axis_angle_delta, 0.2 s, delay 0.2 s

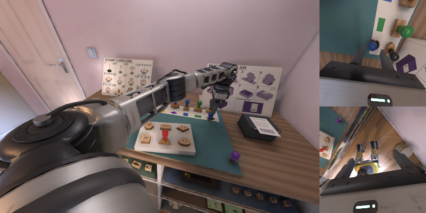R 301 -160 394, 0 0 -100, 0 -100 0, 110. L 624 239 91, 0 0 -100, 84 54 0, 43. Base. Head 50 35. Camera 97 67 437, 53 63 -57, 76 -64 0

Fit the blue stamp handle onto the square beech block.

left position: -0.1 0.0 -2.5; gripper: 3.9
base: 0.0 0.0 0.0
